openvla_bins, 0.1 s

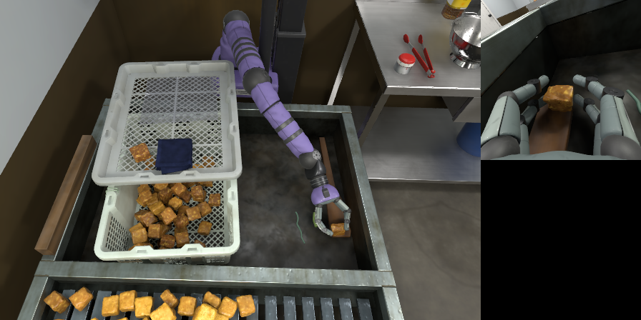R 322 228 1029, 32 93 -19, -94 34 9, 37, tips 18 -26 147, 18 27 147, -18 28 147, -18 -28 147. Camera 1687, 2 -58 -81

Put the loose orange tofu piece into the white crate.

128 128 128 128 128 128 64 128 130 129 128 126 129 128 126 129 128 129 129
